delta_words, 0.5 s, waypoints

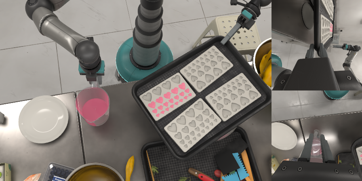R -123 1020 410, 0 100 0, 100 0 -1, 22. L 377 1047 594, -64 37 -67, -25 -93 -27, 17. Camera 1198, 2 94 34, 100 -2 0

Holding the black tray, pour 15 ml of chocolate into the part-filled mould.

R right 49 up 95 near 6 tipnear 1 cw 23 tipright 1 close 22 L down 2 tipaway 0 close 3
